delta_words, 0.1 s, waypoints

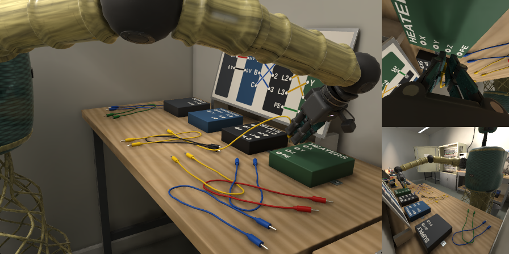R 283 276 823, -30 77 56, -88 1 -48, 11. Base. Camera 1230, 0 30 95, 100 0 0

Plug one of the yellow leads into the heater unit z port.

R down 16 near 1 tipaway 0 close 11 B500500500
